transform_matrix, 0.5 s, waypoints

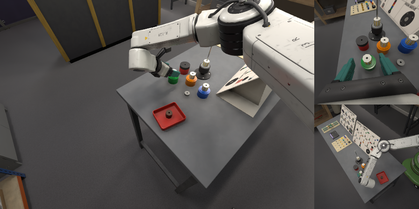R 902 -227 86, 4 -80 -60, -100 -6 0, 72. Base. Head -36 54. Camera 501 152 546, 48 -34 -81, -59 -81 0
matrix: 0.033 -0.998 0.045 0.902 -0.602 -0.055 -0.797 -0.227 0.798 -0.001 -0.603 0.086; gripper: 0.072
base: 0.000 0.000 0.000
head: -0.627 0.943

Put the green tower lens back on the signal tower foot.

matrix: 0.033 -0.998 0.045 0.903 -0.601 -0.056 -0.797 -0.244 0.798 -0.001 -0.602 0.027
head: -0.626 0.943
